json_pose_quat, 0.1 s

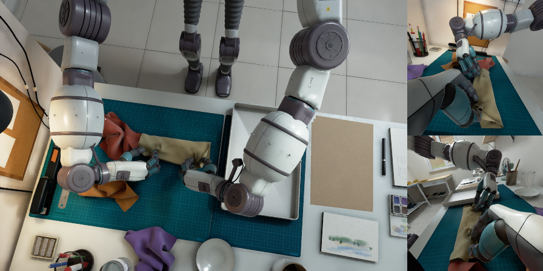R 713 -138 38, -64 14 -75, 26 97 -4, 23, tips 21 37 154, 30 79 155, 6 80 155. L 720 38 42, -62 -13 -77, -28 96 6, 24, tips 21 -36 153, 29 -80 154, 6 -80 155. Base. Camera 924 78 1038, -29 -3 -96, -14 99 1
{"right": {"position": [0.713, -0.138, 0.038], "rotation": [0.352, -0.128, -0.927, -0.028], "gripper": 0.023, "thumb": [0.021, 0.037, 0.154], "index": [0.030, 0.079, 0.155], "middle": [0.006, 0.080, 0.155]}, "left": {"position": [0.720, 0.038, 0.042], "rotation": [0.335, 0.144, -0.931, 0.018], "gripper": 0.024, "thumb": [0.021, -0.036, 0.153], "index": [0.029, -0.080, 0.154], "middle": [0.006, -0.080, 0.155]}, "base": [0.000, 0.000, 0.000]}

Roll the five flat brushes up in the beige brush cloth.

{"right": {"gripper": 0.025, "thumb": [0.022, 0.035, 0.154], "index": [0.030, 0.081, 0.155], "middle": [0.006, 0.082, 0.155]}, "left": {"gripper": 0.026, "thumb": [0.021, -0.034, 0.153]}}
